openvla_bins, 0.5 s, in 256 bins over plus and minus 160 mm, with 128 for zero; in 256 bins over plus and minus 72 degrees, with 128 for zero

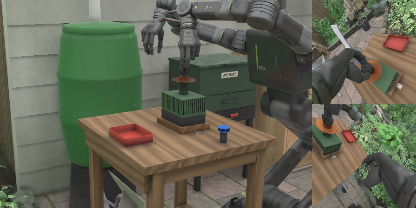R -5 -225 1862, 0 97 26, -58 21 -79, 48, tips 15 16 125, 24 78 126, 6 78 125, -10 40 66, -22 39 59. L 105 -140 1627, -1 97 25, 0 -25 97, 36, tips 16 -21 124, 24 -72 125, 6 -72 125, -10 -43 56, -22 -42 50. Base. Camera 519, 1 -97 -26

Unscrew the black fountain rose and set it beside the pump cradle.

128 128 128 128 128 128 127 128 128 128 128 128 128 128 128 128 128 128 128 128 128 128 129 127 127 128 113 124 55 128 128 128 128 128 128 128 128 128 128 128 128 128 128 128 128 128 128
